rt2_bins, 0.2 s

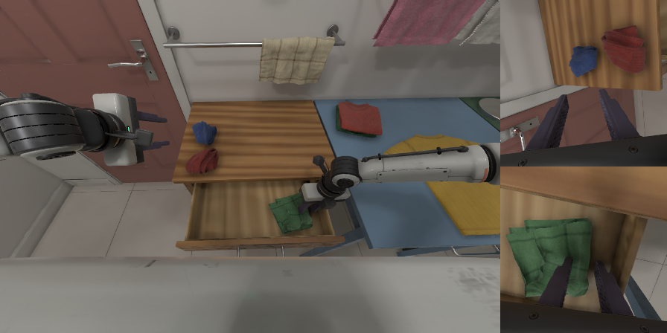R 353 -209 733, 0 7 -100, 8 -99 -7, 37. L 480 244 999, 71 -5 -70, -70 -2 -71, 51. Base. Head 0 56. Camera 141 0 1329, 56 0 -83, 0 -100 0

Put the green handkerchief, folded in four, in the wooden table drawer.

0 127 129 136 128 128 128 181 128 128 128 128 128 128 153 128 128 128 128 128
